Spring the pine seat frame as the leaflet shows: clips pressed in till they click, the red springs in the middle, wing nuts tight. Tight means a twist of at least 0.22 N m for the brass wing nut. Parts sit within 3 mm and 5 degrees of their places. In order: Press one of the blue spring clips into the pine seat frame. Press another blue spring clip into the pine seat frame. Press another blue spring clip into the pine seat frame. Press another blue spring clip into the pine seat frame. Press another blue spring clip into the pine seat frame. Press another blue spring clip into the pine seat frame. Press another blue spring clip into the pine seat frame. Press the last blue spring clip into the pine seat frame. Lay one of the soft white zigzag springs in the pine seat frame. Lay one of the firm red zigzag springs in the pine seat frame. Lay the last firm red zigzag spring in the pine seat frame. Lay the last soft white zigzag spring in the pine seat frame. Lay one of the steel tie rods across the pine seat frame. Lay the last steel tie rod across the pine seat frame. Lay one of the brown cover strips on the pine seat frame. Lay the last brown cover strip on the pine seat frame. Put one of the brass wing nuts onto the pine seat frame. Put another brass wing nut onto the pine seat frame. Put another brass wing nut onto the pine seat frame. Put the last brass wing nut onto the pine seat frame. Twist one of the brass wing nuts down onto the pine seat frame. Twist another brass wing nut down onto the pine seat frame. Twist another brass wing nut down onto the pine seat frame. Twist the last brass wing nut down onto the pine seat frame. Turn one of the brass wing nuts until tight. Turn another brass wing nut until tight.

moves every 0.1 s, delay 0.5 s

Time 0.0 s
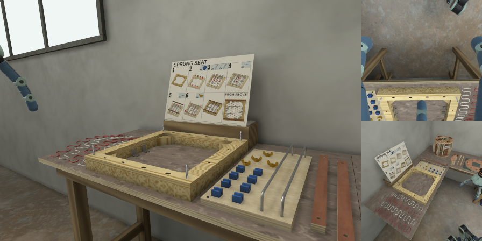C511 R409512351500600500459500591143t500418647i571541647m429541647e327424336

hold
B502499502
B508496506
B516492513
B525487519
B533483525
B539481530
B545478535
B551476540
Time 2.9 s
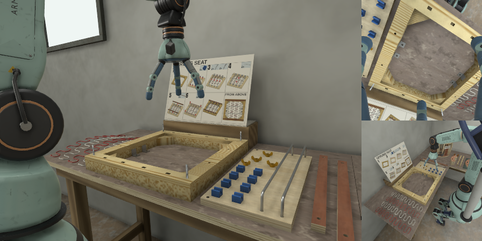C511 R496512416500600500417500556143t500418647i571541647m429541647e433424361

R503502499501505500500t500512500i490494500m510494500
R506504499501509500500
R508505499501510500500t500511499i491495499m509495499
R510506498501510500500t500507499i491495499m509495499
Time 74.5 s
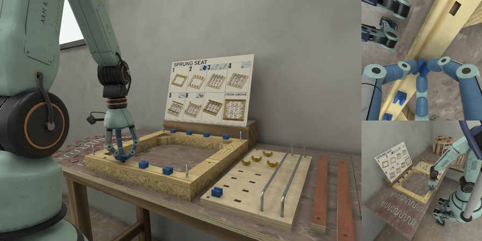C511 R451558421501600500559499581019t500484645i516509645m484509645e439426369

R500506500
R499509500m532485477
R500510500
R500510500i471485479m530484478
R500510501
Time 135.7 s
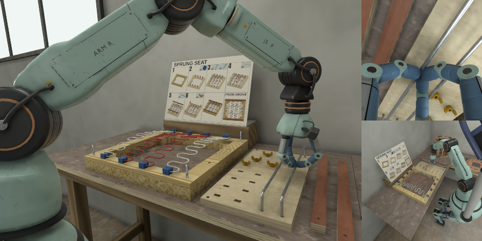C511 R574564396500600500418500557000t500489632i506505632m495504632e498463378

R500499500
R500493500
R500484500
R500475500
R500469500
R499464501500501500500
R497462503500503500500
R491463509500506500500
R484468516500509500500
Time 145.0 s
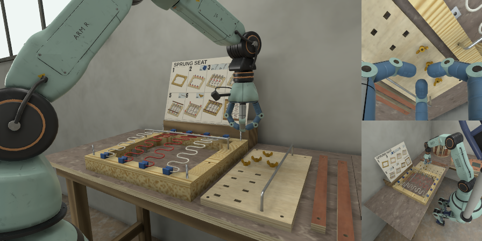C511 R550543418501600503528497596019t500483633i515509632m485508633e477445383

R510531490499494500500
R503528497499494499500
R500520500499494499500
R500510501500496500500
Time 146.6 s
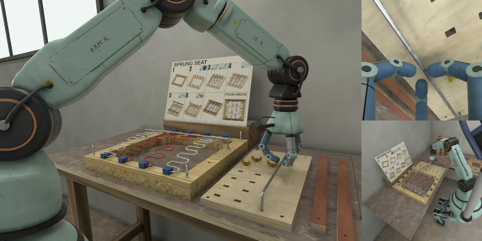C511 R568563399500600500508500600019t500483633i515509632m485508633e494459380

Rt500504500i495498500m505497500
Rt500504500i499500500m505497500
Rt500505500m505497500
Rt500505500i500500499m506497499
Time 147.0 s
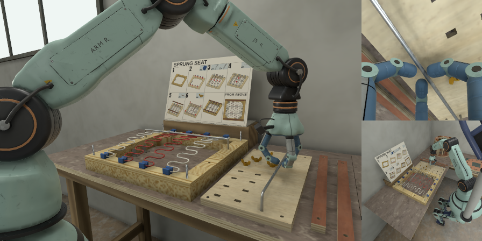C511 R568564399500600499508501600012t500486633i512507633m488507633e494459380

Rt500505500
Rt500505495i490494493m509495492
Rt500511489i482489485m516491483
Rt500515485i476486477m522487475
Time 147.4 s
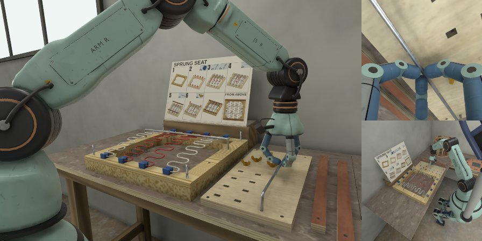C511 R568563399500600499508501600005t500491633i511507634m492504634e494459380

Rt500513489i480489483m519490481
Rt500514489i479488482m519489481
Rt500514488m520489480
Rt500515488i478488481
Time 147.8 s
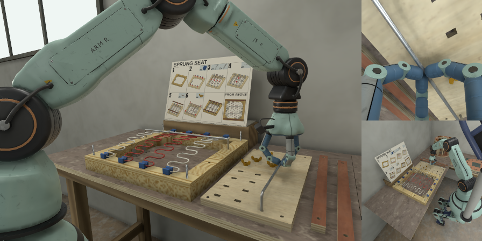C511 R568563399500600499508501600002t500493632i511506632m494503633e494459380

Rt500515487i478487480m521489478
Ri477487479m521488478
R500499500
R500493500
R500485500
R500477499
R500471499
R499466500500502500500
R497462502500504500500
R490464504500506500500
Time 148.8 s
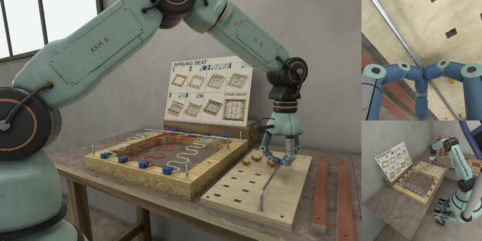C511 R568562399500600499508501600000t500493632i511506632m495502632e493458380

R483467508500509500500
R475475511500512500500
R468483513500515500500
R465491515500517501500
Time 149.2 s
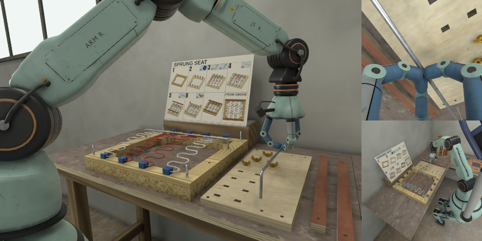C511 R568548399500600500510500600000t500493632i511506632m495502632e489453378

R464496516500519501500
R465499516500519500500
R464499516500519500500
R463499516500518501500
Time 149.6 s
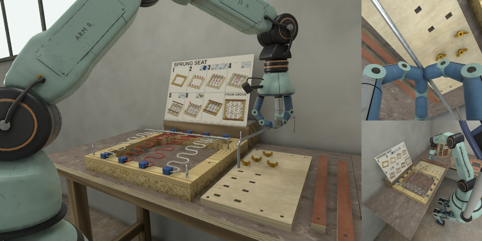C511 R559535403501600500525500597000t500493632i511506632m495502632e478444378

R463499515500518501500
R464500515500519500500
R465500515500519500500
R464500516501519501500
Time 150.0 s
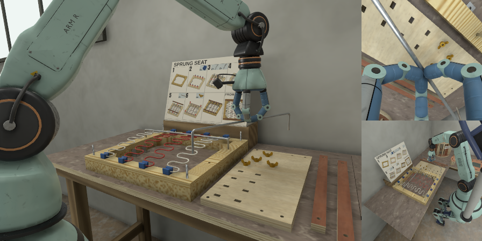C511 R543534410501600499552500586000t500493632i510506632m495502632e467438379

R463499516501519501500
R463499516500519501500
R464500516500518501500
R465500515500518500500
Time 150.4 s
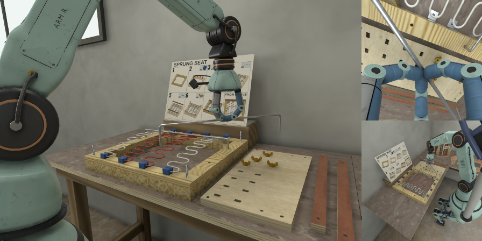C511 R527534417501600499574500568000t500493632i510506632m495502632e458433378

R464499515500519500500
R463500516501519501500
R464501516501518501500
R464502516500517501500
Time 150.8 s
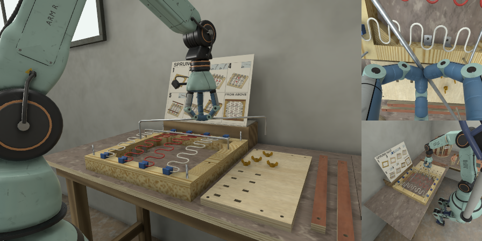C511 R510534424500600499590500543000t500493632i510506632m495502632e450430376

R465503515500515500500
R468509514500512500500
R472515512501509501500
R483518508501505501500
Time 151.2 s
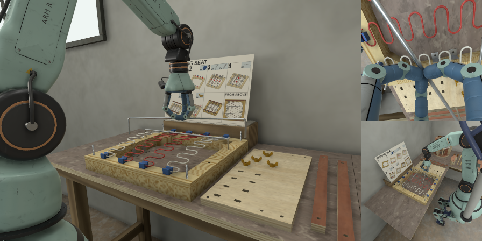C511 R494534431500600499599500516000t500493632i510506632m495502632e445429374

R494520502500502501500
R500517500
R500513500
hold
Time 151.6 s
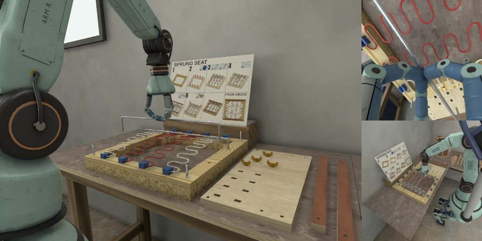C511 R480537438500600498600500496000t500493632i510506632m495502632e443428375

R500501500
hold
R500500500
R500501500
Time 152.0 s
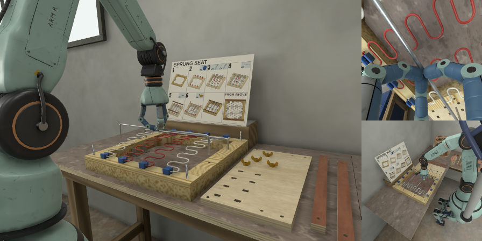C511 R477545439499600499600501492000t500493632i510506632m495502632e445430379

R500507500500499499500
R499513501500499498500
R499511501
R500506500
R500504500
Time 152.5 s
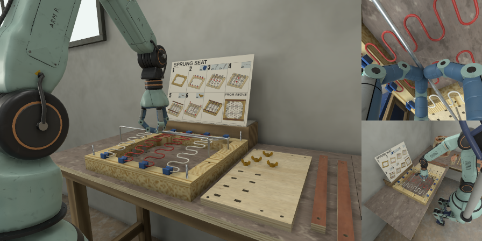C511 R477546439499600499600501492000t500493632i510506632m495502632e445430379

R500504500
R500503500
R500502500
hold
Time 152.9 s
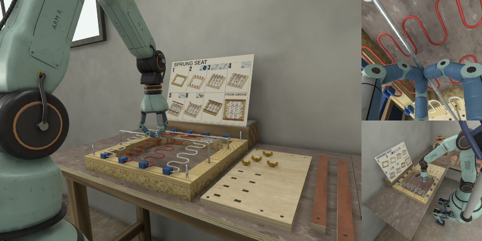C511 R477551439501600499600499493000t500493632i510506632m495502632e446431382

hold
R500502501
R500504501
R500505501
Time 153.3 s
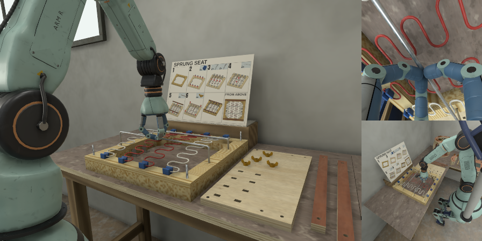C511 R477552439501600499600499493000t500493632i510506632m495502632e446432382

R500505501
R499505501
R499505501500500500500
hold
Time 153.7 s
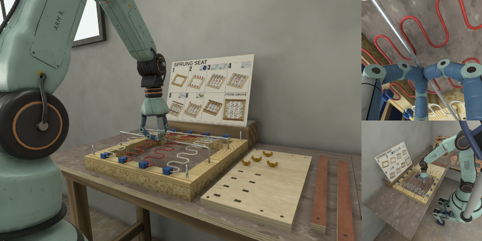C511 R477553439501600499600499493000t500493632i510506632m495502632e447432383

hold
R497506501500500498500i478487480
R497507501500500497500
R497507501
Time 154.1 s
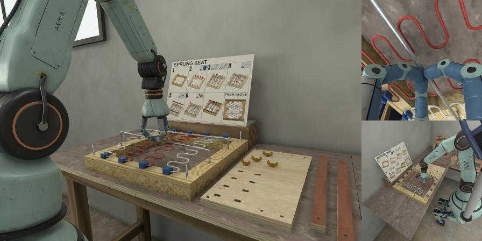C511 R477554439501600500600499493000t500494631i510506632m495502632e447432383

R497508501499500499500
R497509501
R497510501t500513490i480488483m519489482
Rt500511492i482489487m516491486
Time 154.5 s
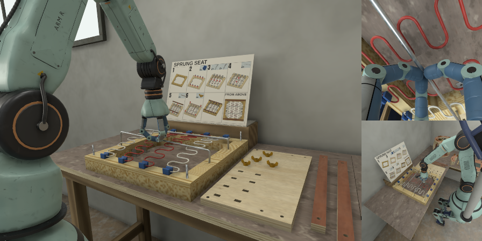C511 R477554439503600500600497493000t500494631i510506632m495503632e447432383

Rt500508494i485491490m514492489
Rt500506497i489492494m510494493
Rt500504498i491493495m508495495
hold
R497510501499501499500
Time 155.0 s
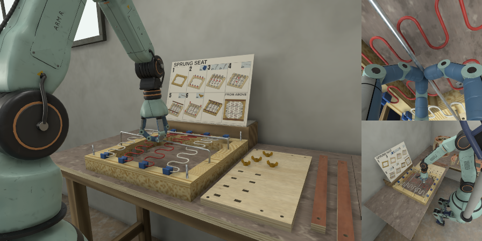C511 R477554439504600501600496493000t500494630i510507631m495503631e446432383

R496510502499501497500
R497511501
Rt500505498i491492496m509495495
R499508501t500506497i489492494m510495494
R499503500t500506496i492495494m510494492
Rt500507495i491494493m511493491
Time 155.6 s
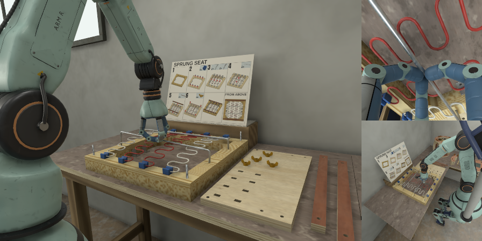C511 R477555440506600500600494492001t500494630i510508630m494503631e446432383

R500500500t500508495m512493491
Ri490494492m512492490
Rt500509494i489493491m513492489
Rm514492488
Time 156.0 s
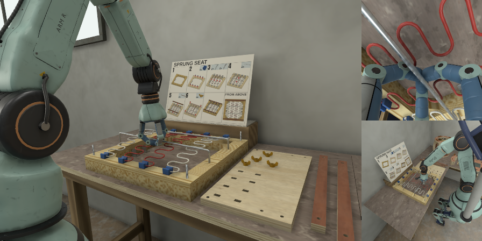C511 R476558440507600499599493492000t500494631i507505631m495503632e447433385

Rt500509493i489493490
Rt500505496i493495494m509495492
Rt500496499i501500498m498501497
Rt500490501i507504501m491505500
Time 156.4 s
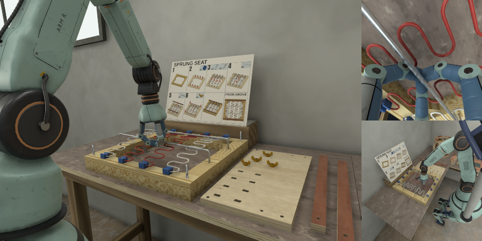C511 R476558440507600500599493492000t500494631i507504631m495503632e447433385

Rt500490502i508504502m491505501
Rt500492502i507504502m492504502
Rt500494502i505503501m495503501
Rt500495502i502501500m498501500
R500500500
R500494500t500496502i499500500m501500500
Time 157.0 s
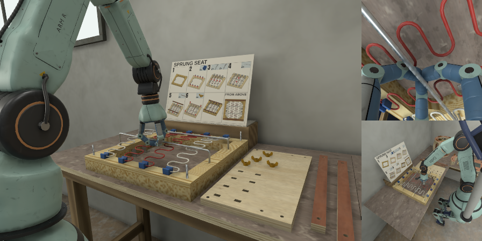C511 R476558440507600500599493492007t500489631i510506631m491505631e447433385

R499487500t500496502
R499482500t500499501
R500480500t500502500
R500482500t500503499
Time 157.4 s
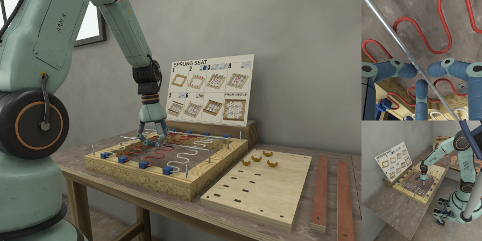C511 R476558440507600500599493492019t500484631i516509632m484509632e447433385

R500486500
hold
R501498500
hold
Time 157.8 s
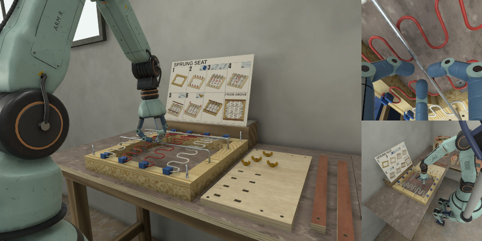C511 R476551440507600500599493493021t500480634i515509632m485509632e445431380

R500500500
hold
hold
Rt500503501i500500502m500500502
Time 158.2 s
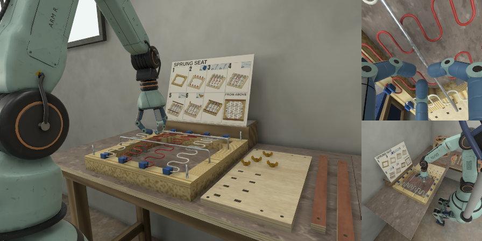C511 R476547440507600500599493493019t500483633i515509632m485509632e444430378

Rt500514505i502502511m497501511
Rt500530506i502504518m497501518
Rt500543499i501505520m497501520
Rt500537492i495501512m503498512
Rt500523490
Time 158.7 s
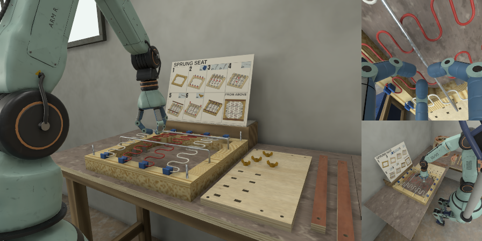C511 R476547440507600500599493493019t500483633i515509632m485509633e444430378

Ri495498500m504497500
Rt500501499i497498499m503498499
Rt500492506i497496492m507496491
Rt500484511i498495476m504498476
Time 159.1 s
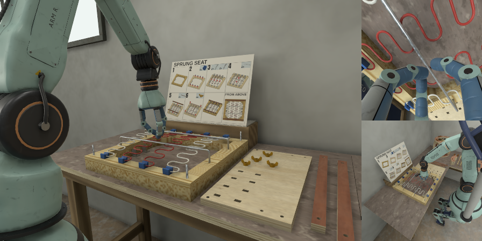C511 R476547440507600500599493493028t500518640i519515653m479512653e444430378

Rt500474513i500496460m499501460
Ri507501462m493505465
Rt500482508i506504477
Rt500488506i501503485m499503486
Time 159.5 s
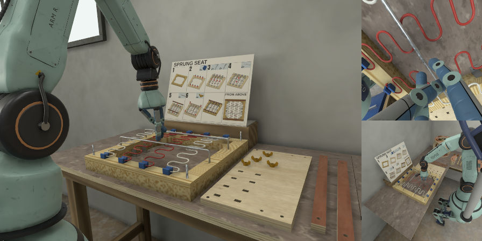C511 R476547440507600500599493493029t500532631i513512655m485508655e444430378

Rt500492503i503502495m498502494
hold
R502500502500496500500i501501499m499501499
R505499506499489500500
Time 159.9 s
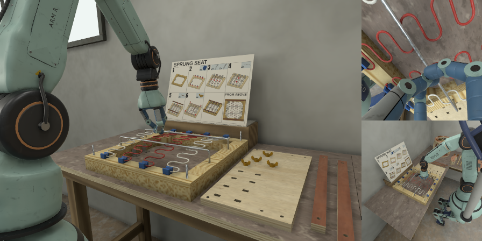C511 R476547440507600500599493493013t500511642i514506616m486507617e444430378

R507499510499484501500
R509500513499483501500
R512499515500483501500
R514498518500483501500
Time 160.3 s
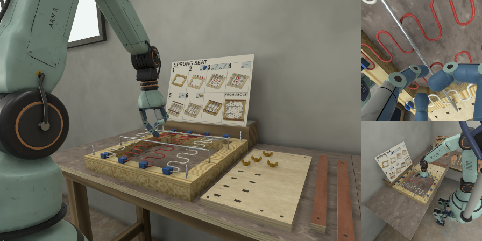C511 R476547440507600500600493493010t500501646i517509608m484510608e444430379

R516498521499483501500
R517498523499483501500
R517499523500483501500
R517499523500483501500
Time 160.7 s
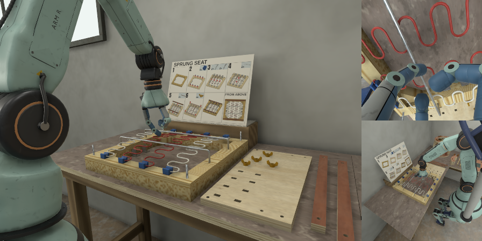C511 R480546445506600500598494517010t500500647i516509608m484510608e446432383

R516500521500484501500
R514502518500484501500
R511504514500483501500
R508506512500483501500
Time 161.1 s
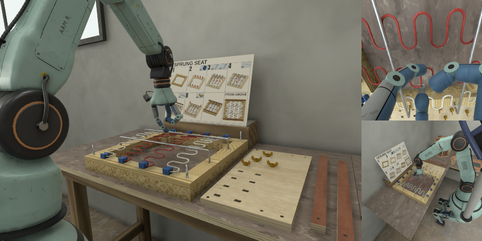C511 R487545454504600500591497542010t500500647i516509608m484510608e451436390

R506506509500484501500
R505506507500483501500
R503504504500487500500
R501502502500494500500
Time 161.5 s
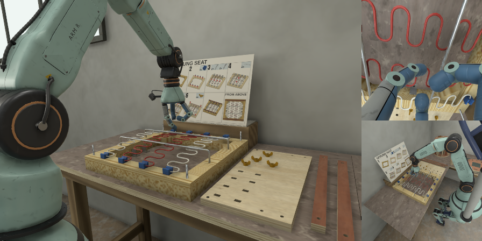C511 R493546463502600500577499564010t500500647i516509608m484510608e455441397

R500500500
hold
hold
hold
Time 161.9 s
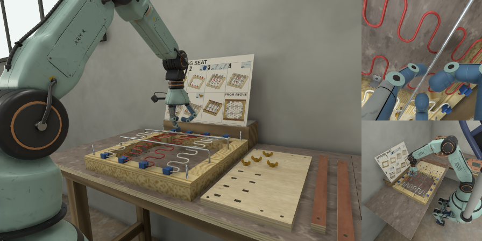C511 R496548466500600500559500581010t500500647i516509608m484510608e457445400

R500507500
R500514500500501500500
R500513501
R501508501
R501503502
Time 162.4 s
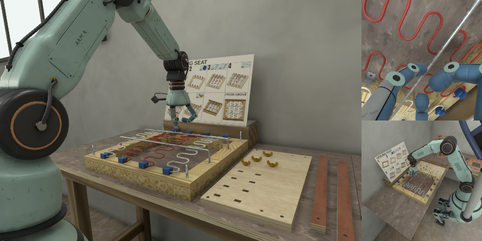C511 R496549467500600500556500583010t500500647i516509608m484510608e457445400

R502501503
R503500504
R503500504
hold
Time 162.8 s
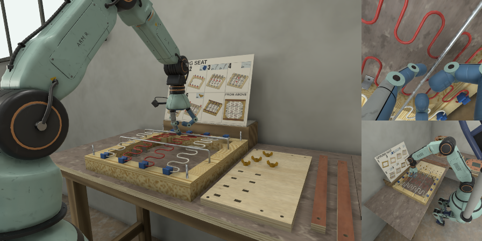C511 R496553467500600500557500582010t500500647i516509608m484510608e459446402

hold
R499499499
R498497498
R499490498
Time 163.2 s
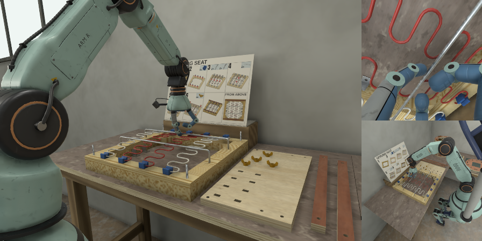C511 R497554468500600500557500582010t500500647i516509608m484510608e459448403

R500483499
R500480500
R500481500
R500488500
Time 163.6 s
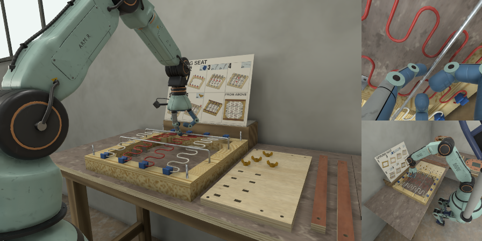C511 R497553468500600500557500582010t500500647i516509608m484510608e459447403

R500496500499500500500
hold
hold
R499508498
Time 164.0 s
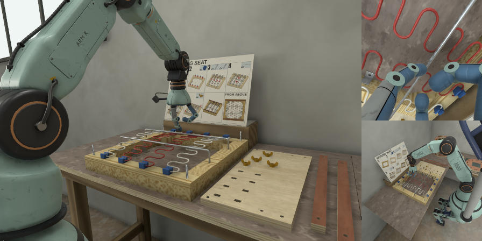C511 R497546468500600500557500582010t500500647i516509608m484510608e457444400

R497516496
R498518497
R499516499
R500513500
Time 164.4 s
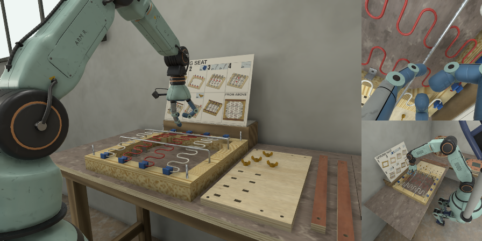C511 R497544468500600499557500582010t500500647i516509608m484510608e457444400

R500509501501499500500
R501505502
R503502504500500500500
R504500505
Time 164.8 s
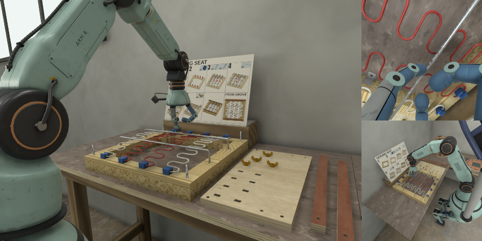C511 R496550467500600499557501582010t500500647i516509608m484510608e458446402

R503500504
hold
hold
hold
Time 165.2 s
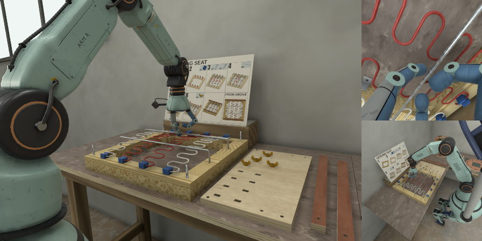C511 R496554467500600500556500583010t500500647i516509608m484510608e459447403

R499499499
R498497497
R498490497
R499483498
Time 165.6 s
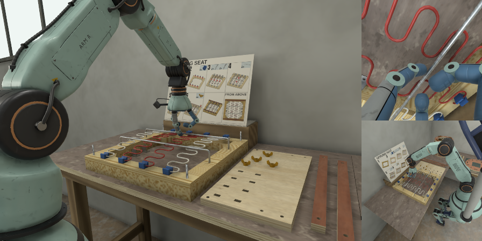C511 R497554469500600500557500582010t500500647i516509608m484510608e459448404

R500480499
R500481500
R500489500
R500496500
hold
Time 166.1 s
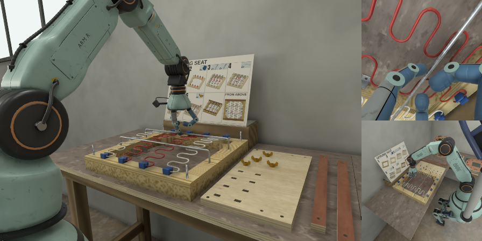C511 R497551468500600500557500582010t500500647i516509608m484510608e458446401

hold
Ri500500501m500500501
Rt500488504i503502511m497502511
Rt500463509i517510531m482510531
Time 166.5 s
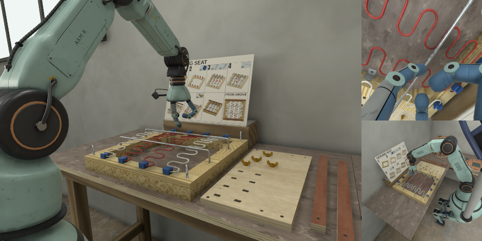C511 R497544468500600500557500582010t500500647i516509608m484510608e457444400

Rt500441506i540523538m460523538
Rt500436498i549528527m451528527
Ri536521510m464521510
Rt500473492i521512499m479512499
